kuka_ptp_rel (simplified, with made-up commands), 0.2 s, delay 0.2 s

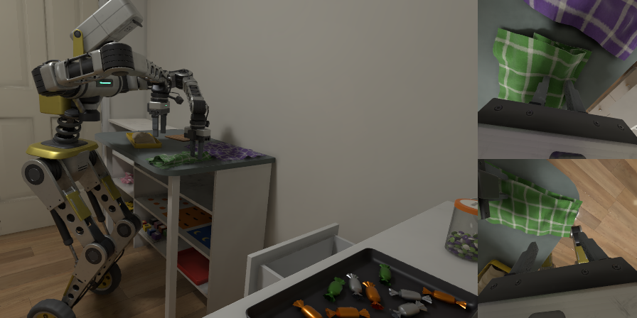R joints 107 17 -100 110 103 -80 87, 343 -3 929, 0 0 -100, 7 -100 0, 80. L joints 99 27 -117 93 98 -67 127, 463 117 821, 0 0 -100, 91 -42 0, 31. Torso joints 350. Base. Camera 848 -1217 1142, -14 96 -23, 98 16 7

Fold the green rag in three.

R: PTP_REL {A1 -0.03, A2 -0.01, A3 -0.01, A4 -0.06, A5 0.00, A6 0.00, A7 -0.05}
L: PTP_REL {A1 -0.10, A2 -0.05, A3 -0.03, A4 -0.11, A5 -0.03, A6 0.06, A7 -0.05}
L: GRIP(27.6)
